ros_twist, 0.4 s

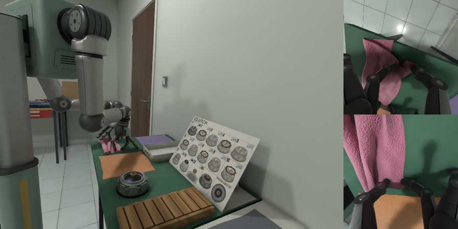R 402 -32 16, -9 5 -99, 85 -51 -11, 22, tips 0 -33 145, 23 102 129, 0 7 144, -23 102 129. L 485 131 21, -12 3 -99, 96 -27 -12, 27, tips 0 32 144, 23 -102 129, 0 -13 147, -23 -102 130. Base. Camera -331 -820 458, 85 50 -19, 52 -85 7

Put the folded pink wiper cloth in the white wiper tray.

right_twist: {linear: {x: 0.021, y: -0.012, z: -0.005}, angular: {x: 0.00, y: 0.00, z: 0.00}}
right_gripper: {position: 0.027}
right_thumb: {thumb_x: 0.000, thumb_y: 0.000, thumb_z: 0.000}
right_index: {index_x: 0.000, index_y: 0.000, index_z: 0.000}
right_middle: {middle_x: 0.000, middle_y: -0.003, middle_z: -0.001}
right_ring: {ring_x: 0.000, ring_y: 0.000, ring_z: 0.000}
left_twist: {linear: {x: 0.022, y: -0.002, z: -0.001}, angular: {x: 0.00, y: 0.00, z: 0.00}}
left_gripper: {position: 0.031}
left_thumb: {thumb_x: 0.000, thumb_y: 0.002, thumb_z: 0.001}
left_index: {index_x: 0.000, index_y: 0.000, index_z: 0.000}
left_middle: {middle_x: 0.000, middle_y: 0.000, middle_z: 0.000}
left_ring: {ring_x: 0.000, ring_y: 0.000, ring_z: 0.000}
cmd_vel: {linear: {x: 0.000, y: 0.000}, angular: {z: 0.000}}
